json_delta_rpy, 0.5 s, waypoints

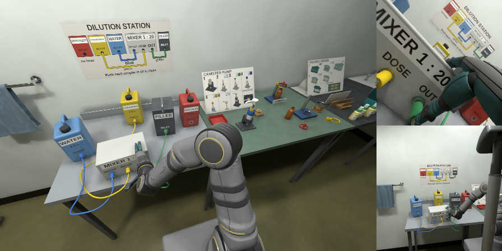R 487 232 86, 58 6 -81, 81 9 58, 81, tips 13 -11 103, 21 110 92, 4 116 96. Base. Camera 19 135 658, 73 -21 -65, -27 -96 0

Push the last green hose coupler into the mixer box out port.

{"arm": {"position": {"x": 0.5, "y": -0.2, "z": -8.0}, "rotation": {"roll": -0.3, "pitch": 1.7, "yaw": 0.0}, "thumb": {"thumb_x": 0.1, "thumb_y": 0.6, "thumb_z": 0.2}, "index": {"index_x": 0.0, "index_y": 1.2, "index_z": -1.6}, "middle": {"middle_x": 0.8, "middle_y": -12.1, "middle_z": 8.4}}, "base": {"forward": -0.1, "left": 0.1, "turn_left": 0.0}}
